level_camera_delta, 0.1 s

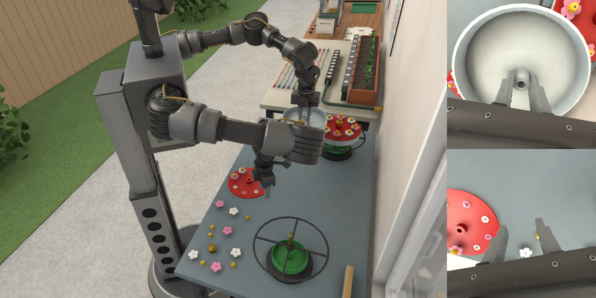R 72 902 851, 0 100 0, 25 0 -97, 44. L 271 761 1125, 0 100 -1, 91 -1 -40, 23. Base. Camera 1805, -6 62 78, 100 10 0

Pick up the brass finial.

R500500499500500500500 L500499498500500500477 B500500471
